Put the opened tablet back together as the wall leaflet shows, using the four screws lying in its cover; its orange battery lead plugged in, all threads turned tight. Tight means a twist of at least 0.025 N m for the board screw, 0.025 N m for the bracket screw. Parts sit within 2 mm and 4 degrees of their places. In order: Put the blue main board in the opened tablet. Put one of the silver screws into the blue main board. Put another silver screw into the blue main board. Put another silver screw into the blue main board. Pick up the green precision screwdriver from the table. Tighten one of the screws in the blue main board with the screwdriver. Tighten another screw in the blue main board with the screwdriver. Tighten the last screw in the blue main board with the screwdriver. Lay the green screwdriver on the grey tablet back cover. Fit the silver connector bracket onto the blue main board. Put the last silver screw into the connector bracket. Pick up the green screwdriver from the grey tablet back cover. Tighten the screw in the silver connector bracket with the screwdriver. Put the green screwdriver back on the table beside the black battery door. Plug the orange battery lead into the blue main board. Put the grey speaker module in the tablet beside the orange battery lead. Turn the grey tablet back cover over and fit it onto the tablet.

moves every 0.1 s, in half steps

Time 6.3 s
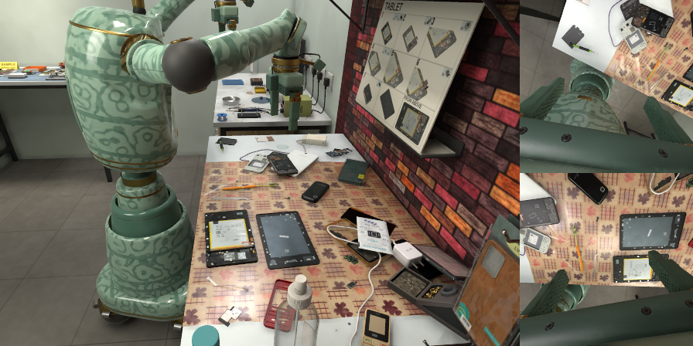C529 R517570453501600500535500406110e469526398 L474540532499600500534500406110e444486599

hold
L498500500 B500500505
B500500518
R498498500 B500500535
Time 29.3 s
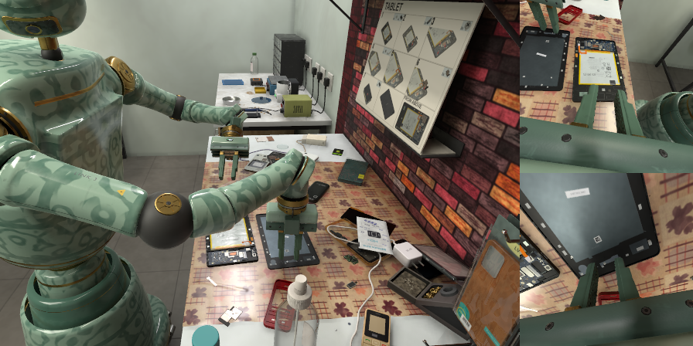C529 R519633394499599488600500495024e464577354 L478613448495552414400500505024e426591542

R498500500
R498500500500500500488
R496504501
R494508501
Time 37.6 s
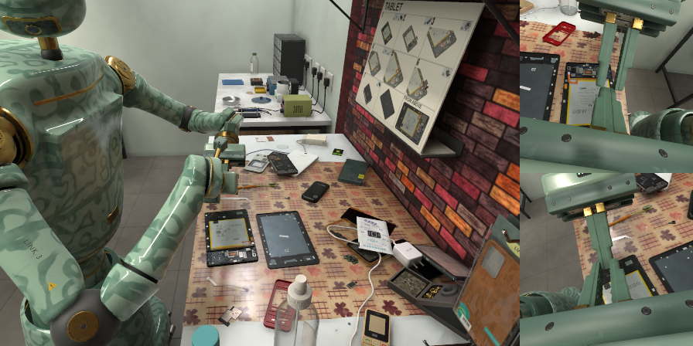C529 R477605427505559581600500495011e437606329 L476609426495552414400500505000e437597530

hold
hold
hold
hold
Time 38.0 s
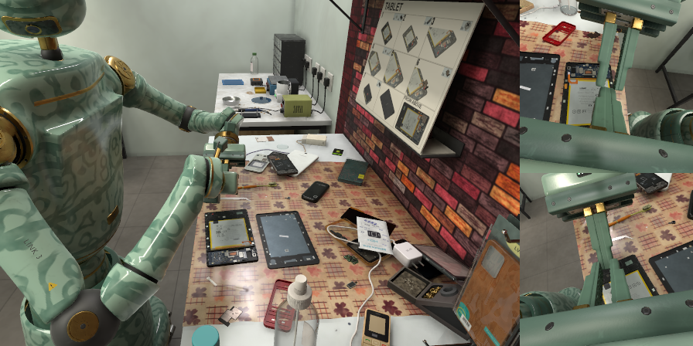C529 R477605427505559581600500495012e437606329 L476609426495552414400500505000e437597530

R502500488480500501512 L503508542500500500524
R505504479460500502500 L506516586
R509514482444500503500 L505520607
R511526490436500504500 L506518598
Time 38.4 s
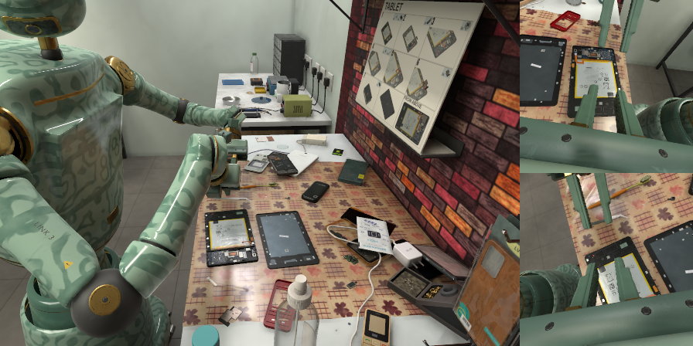C529 R478607424503580560600500495024e447596330 L477612443496552414400500505024e429593539

R513530494432500503500 L504510562
R513528494430500503500
R513524492430500503500
R513520492434500503500e547416592 L500500498
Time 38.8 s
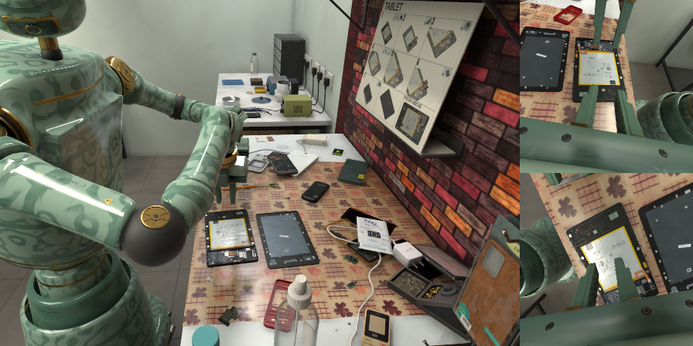C529 R481614423500599513600500495024e463576343 L478613448496552414400500505024e426590542

R507512495456500501500
R502502498
hold
hold
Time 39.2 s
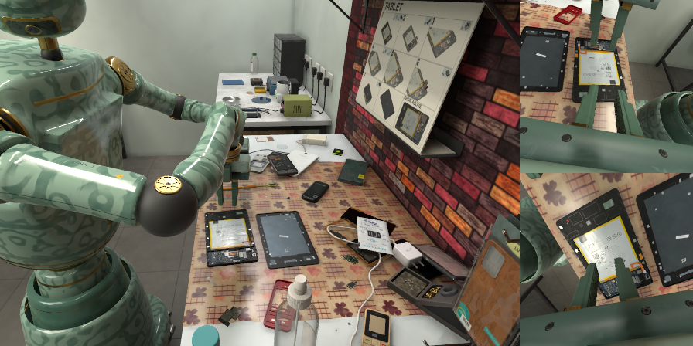C529 R481614422500600500600500495024e466569352 L478613448496552414400500505024e426591542

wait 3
R498498500
hold
hold
R495528497494500499500 L536498498
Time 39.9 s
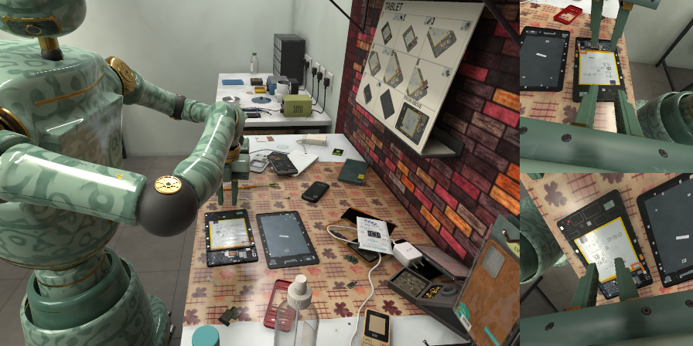C529 R481614422500600500600500495024e466569352 L478613448496552414400500505024e426591542

R493558495488500500500 L574498496
R493570495486500500500 L594500493
R493560495488500500500 L592500493
R491544495490500500500 L592496495
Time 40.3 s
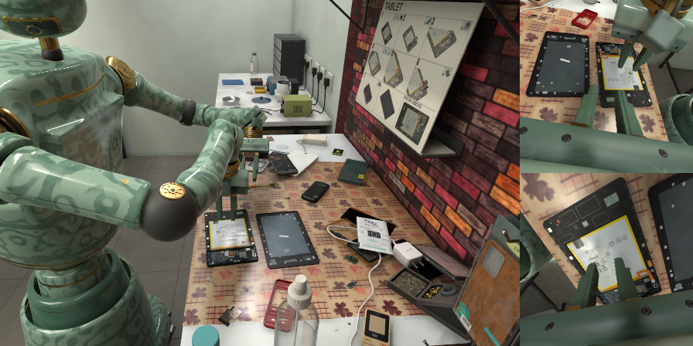C529 R480627421500600491600500495024e465574355 L496613447495551414400500506024e438593533

R493532495494500501500 L592498495
R498518498 L594498493
L586498494
R498498500500500498500 L554498495
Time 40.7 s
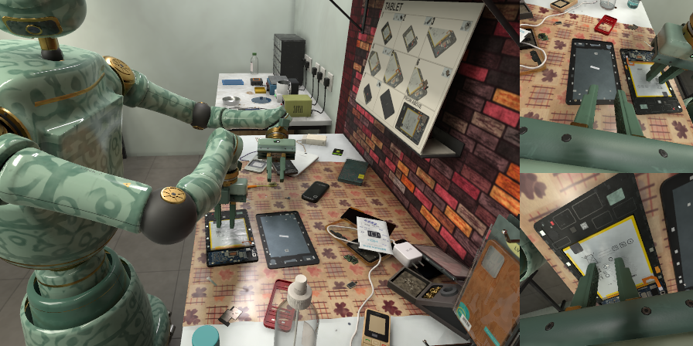C529 R480632421499599488600500495024e464577356 L515613446495551414400499506024e451591521

Re498506500
hold
L500498502
hold
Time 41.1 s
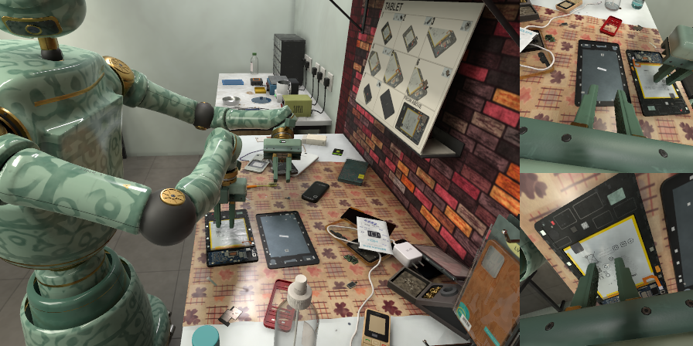C529 R479632421500599488600500495024e464577356 L517613445495552415400500505024e453591519

R500500500500500500488
R500504498
R499508496
R500512498
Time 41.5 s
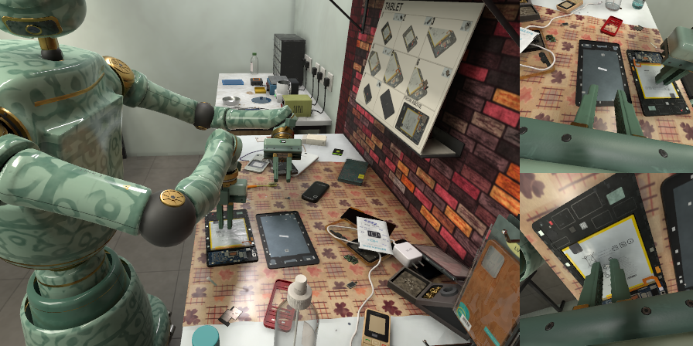C529 R480632421500599488600500494012e464578356 L517613446495552415400500505024e453591519

R500514500
R500510502
R500504502
hold
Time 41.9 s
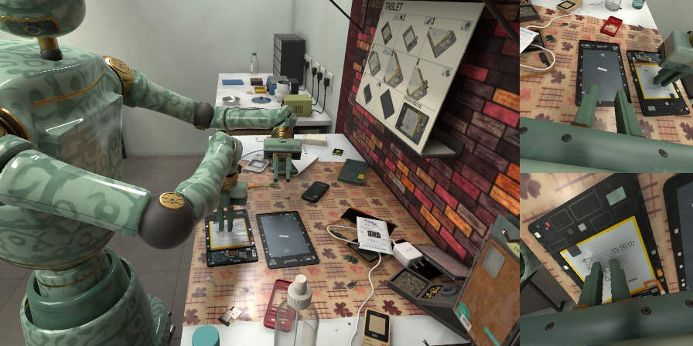C529 R480634421500599488600500495012e463579356 L517613445495552415400500505024e453591519

hold
R500500500
R500496500
hold
R498500498
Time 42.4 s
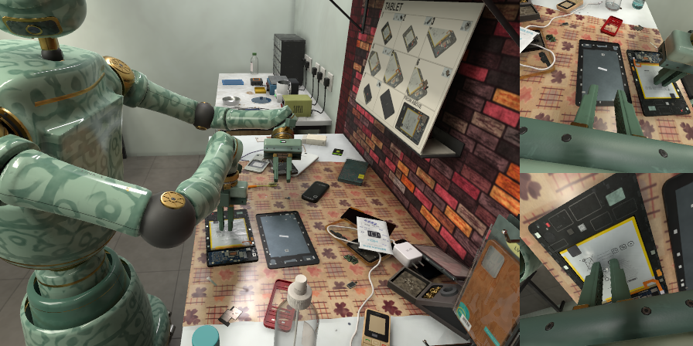C529 R480634421500599488600500495012e463579357 L517613446495552415400500505024e453591519

R498502498
hold
hold
R500500500500500500497
hold
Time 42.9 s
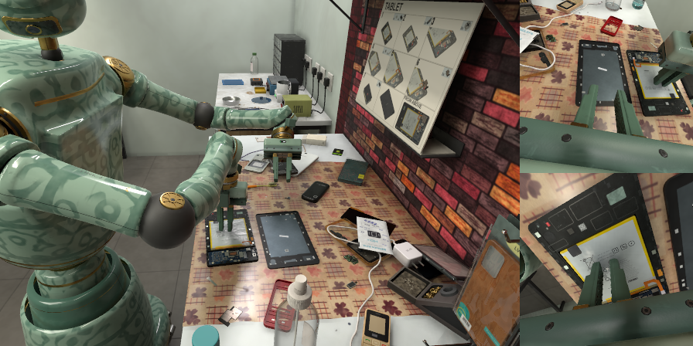C529 R480634421500599488600500495007e463579356 L517613446495552415400500505024e453591519

R500500500500500500497
hold
hold
hold
hold
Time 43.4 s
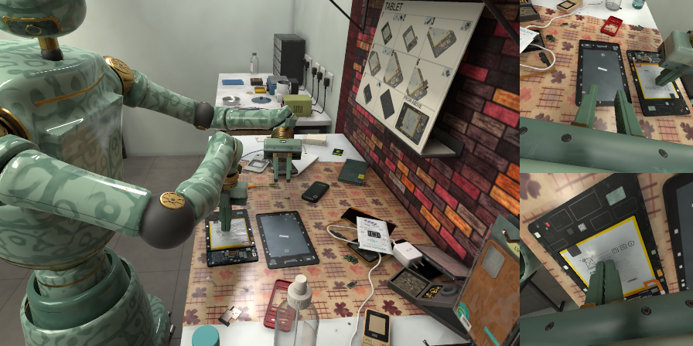C529 R480634421500599488600500495001e463579356 L517613446495552415400500505024e453591519

hold
R510460500508500501500 L496496476
R526424500520500499500 L494492450
R546422499540500498500 L494488438
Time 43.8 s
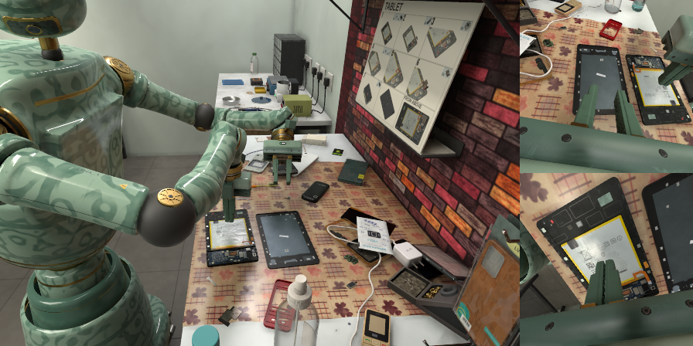C529 R484624421500600498600500495001e464575353 L517612439495552415400500505024e454591518

R563442500559500499500e475540431 L494490440
R575454500566500497500e463562435 L496494450
R581456497568500497500e461560450 L495494458
R579456497568500495500e464554467 L494494464
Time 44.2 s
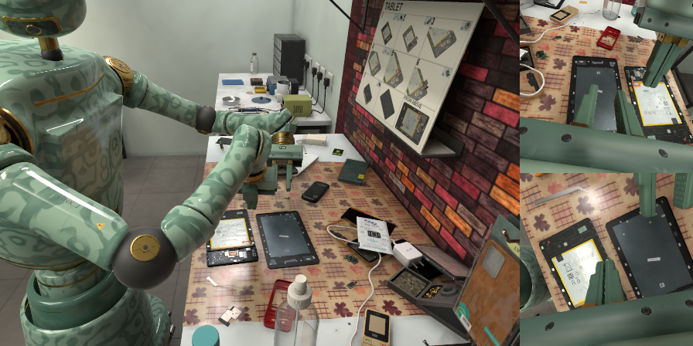C529 R499614421501590544600501495001e458585341 L516611429495552415400500505024e456592513

R579456497568500495500 L497496466
R581458497568500495500 L497498472
R577460498564502496500 L499498480
R548474498542502497500 L499496484
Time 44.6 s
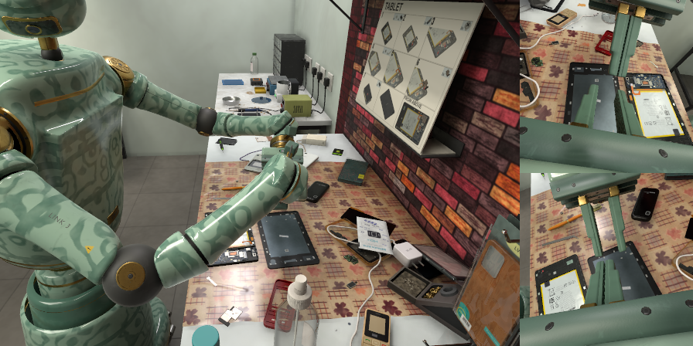C529 R515605420503562579600501495001e454593340 L515611424495552415400500505024e457592509

L497496484
hold
L497500496
hold
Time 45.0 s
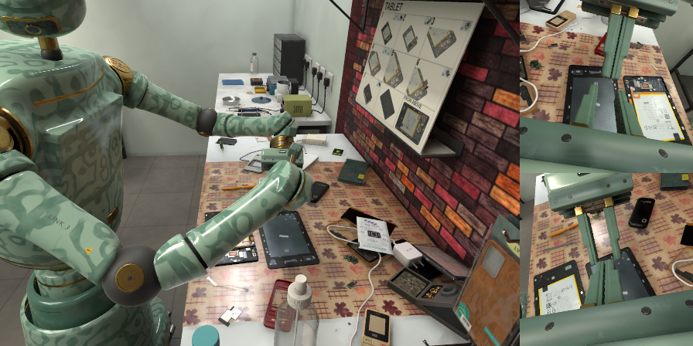C529 R516605420504559581600500495001e453594341 L515610422495552415400500505024e458592508

hold
L499496494498500500488
L498494488
L498494486
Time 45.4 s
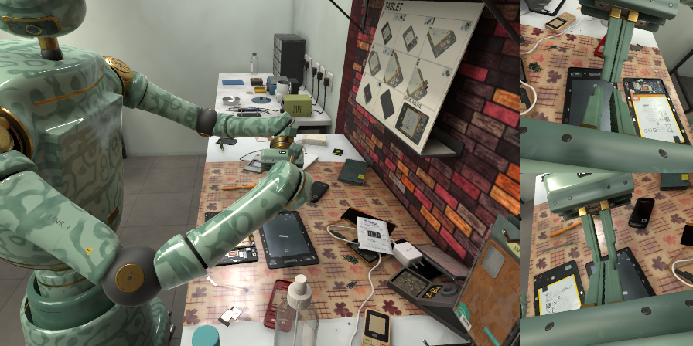C529 R516605420504559581600500495001e453594341 L515610420495551414400500505012e458593507

L500496488
L499498492
L499498494
hold
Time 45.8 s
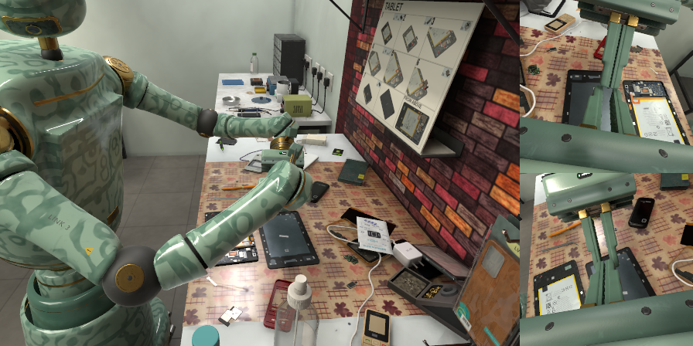C529 R516605420504559581600500495001e453594341 L515610419495551414400500505012e458593506

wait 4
L498498498
hold
hold
hold
L498498498
hold
hold
hold
L498498498500500500494
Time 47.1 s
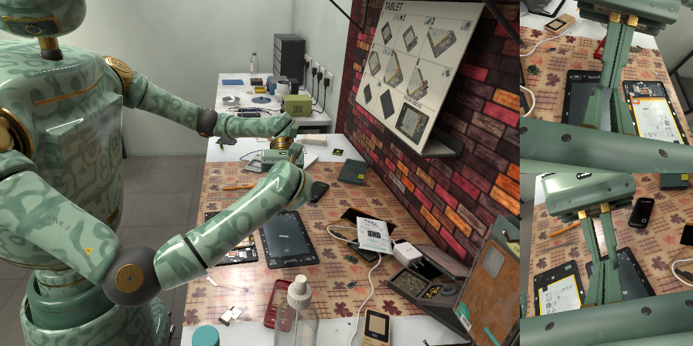C529 R516605420504559581600500495001e453594341 L515610418495551414400500505007e458592506

hold
L498496498
hold
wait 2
L498498498500500498497
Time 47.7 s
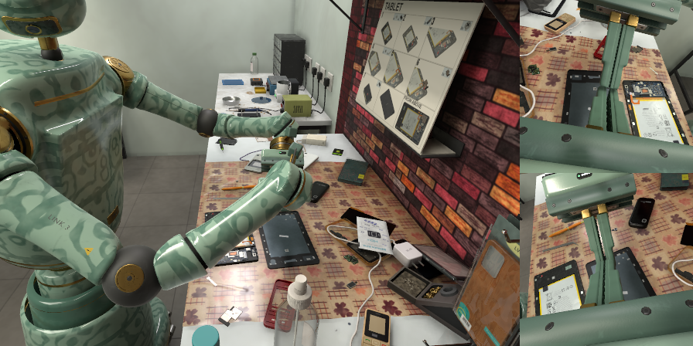C529 R516605420504559581600500495001e453594341 L515610418496552414400500505003e459592506

hold
hold
L498498498498500500506
hold
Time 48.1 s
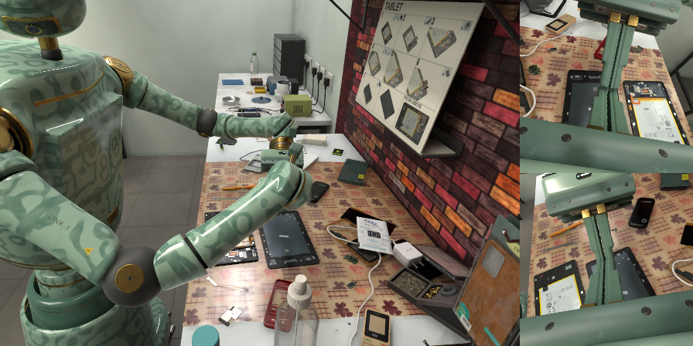C529 R516605420504559581600500495001e453594341 L515610418496551414400500504002e458593506

hold
L498498498500502500500
hold
hold
R500500500500500500511
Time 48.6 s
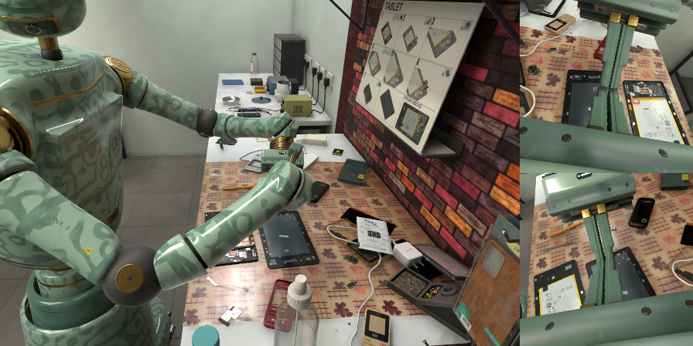C529 R516605420504559581600500495001e453594341 L515610418496551414400500505002e458593506

hold
L498498498
L498498500500500500506
hold
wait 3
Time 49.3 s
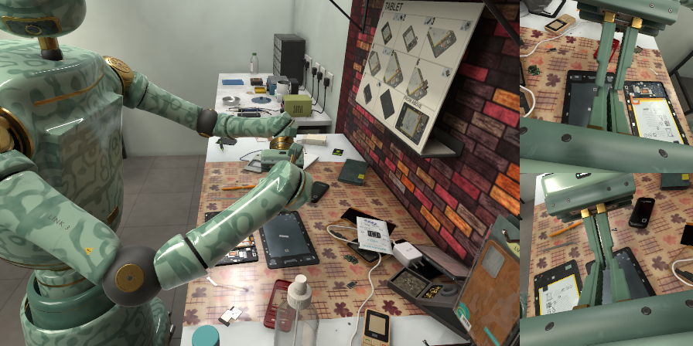C529 R516605420504559581600500495012e453594341 L515609418496551414400500505002e458592506

R483506472490504500500 L483510505497484531500
R465516445480508501500 L463520510494466564500
R451530435472510504500 L452520502493454584500
R447544438468512505500 L447514488492450590500
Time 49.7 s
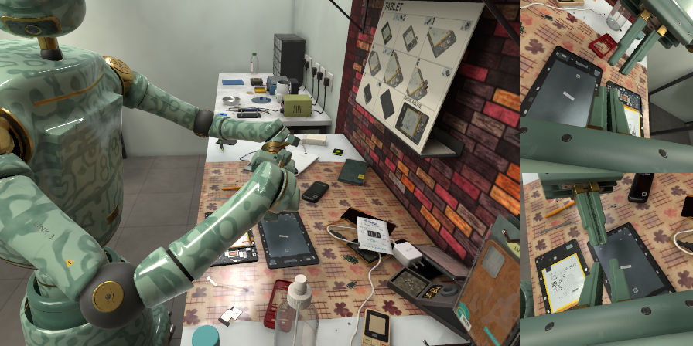C529 R509609409507570571599501489011e449594332 L508613419495546411413455482002e454595512

R445550438466512505500 L446512482491448597500
R443550438464512506500 L446510480490448599500
R444552440464510506500 L450508480489448597500
R449556448466510505500 L452506479491448597500e481492533
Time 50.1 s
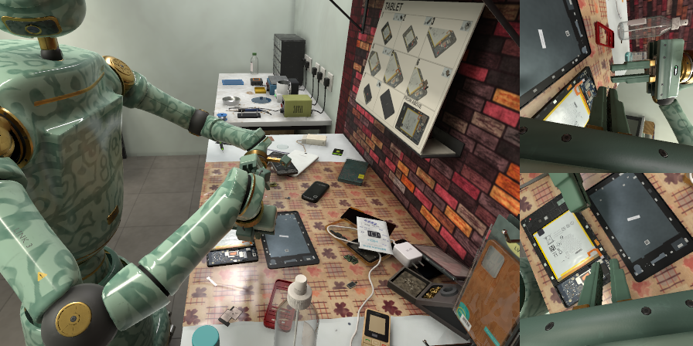C529 R498621397510586550598500480011e443593320 L497615415500538408474411463002e449597518

R467568473478506504500e476520492 L454508479491448597500e487486533
R486574500 L456506479491446597500
R498556511 L458506480491448595500
R501528504 L461506482491448593500
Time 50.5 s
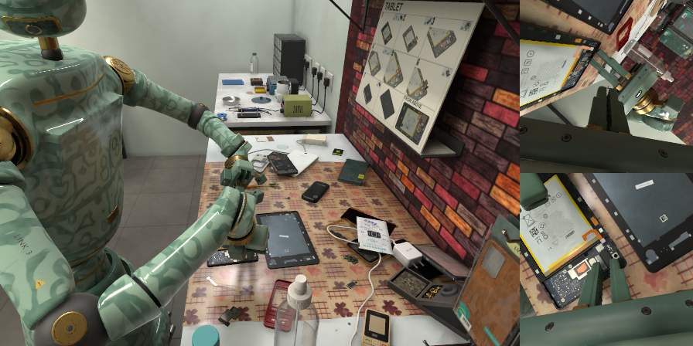C529 R495633396510589545598500478011e439598321 L488617410509537407551418473002e447593524

R498510500 L463508484492452588500
R498512498 L467508483491454584500e492512499
R498514500 L469510483492454586500e474544488
L467512483491450593500e462564478
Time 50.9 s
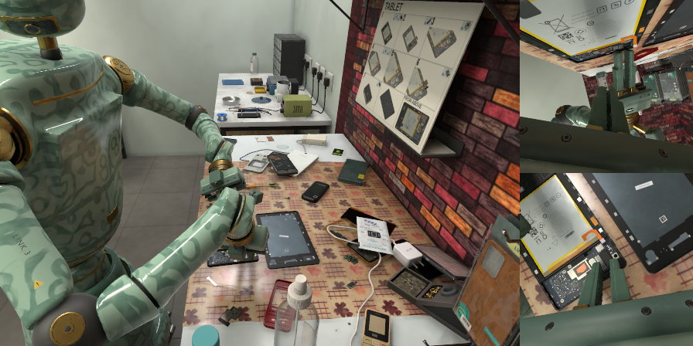C529 R495633396511589545598499478012e439598321 L480618407516540410594465501002e445595524

L475526484493454580500e448580466
L485548482497468555500e438586455
L492558485499484531500e445568458
L498552488
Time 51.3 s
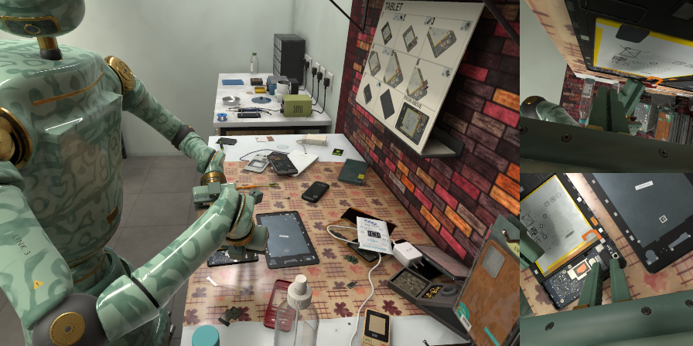C529 R495633396511589545598499478012e439598321 L477628404518544412598500520002e434610517

L501534494500498502500
L501516496
hold
hold
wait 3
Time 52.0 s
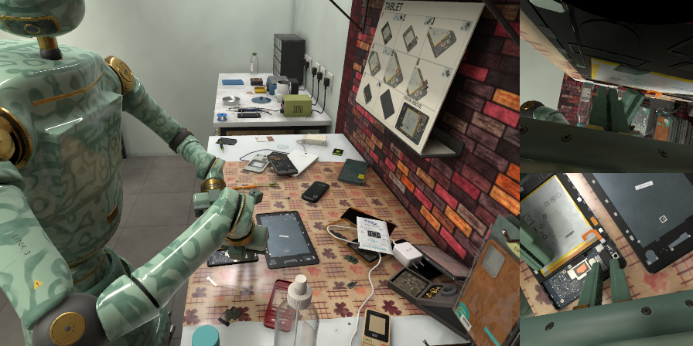C529 R495633396511589545598499478012e439598321 L477631403518544412598500520002e433612515

L504500501
hold
hold
hold
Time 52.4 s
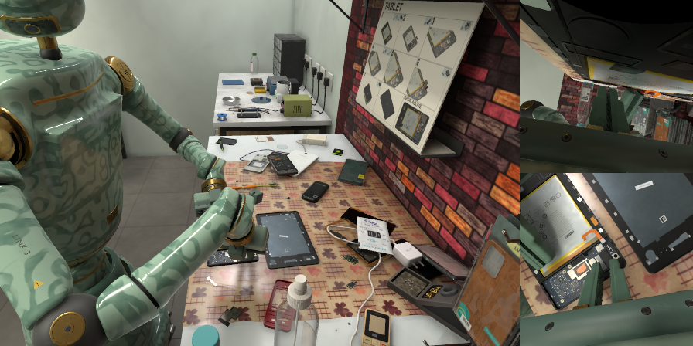C529 R495633396511589545598499478012e439598321 L477631403518544412598500520002e433612515

L504502489
L509504478
L510506474
L507508479
